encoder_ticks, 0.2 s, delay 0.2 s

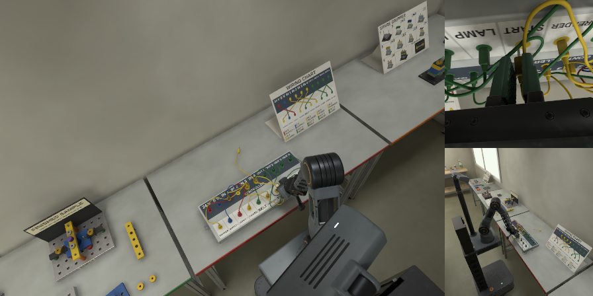R joints 26 22 143 122 18 -153, 394 -109 90, 48 6 -88, -11 99 1, 12. Torso joints 581. Base. Camera -36 319 1287, 55 -22 -81, -54 -83 -13
2347,2303,3675,3438,2258,309,12,581,0,0,2048

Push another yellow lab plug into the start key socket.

2324,2314,3667,3480,2255,289,0,581,0,0,2048
